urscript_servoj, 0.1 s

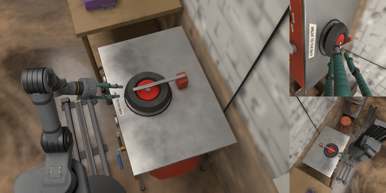R joints 16 -1 21 145 -112 61 0, 432 -341 931, 1 -82 -58, 84 -30 44, 46. Torso joints 687. Base. Camera -219 -319 2130, 43 -11 -90, -30 -95 -3
servoj([0.2709, -0.0116, 0.3698, 2.5352, -1.9555, 1.0650, -0.0015])
rq_move(164)
set_torso([0.687])
set_base([0.000, 0.000, 0.0000])

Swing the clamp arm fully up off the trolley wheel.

servoj([0.3425, 0.0428, 0.2929, 2.4740, -1.9003, 0.9616, -0.2053])
